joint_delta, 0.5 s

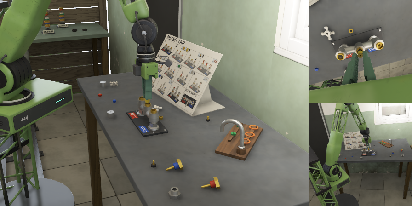R joints -13 25 132 -14 20 -22, 624 105 92, 8 -7 -99, 74 -66 10, 14. Torso joints 563. Base. Camera 1212 -977 616, -42 81 -40, 89 46 0

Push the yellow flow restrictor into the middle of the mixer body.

R500507503493490507494 B500500500
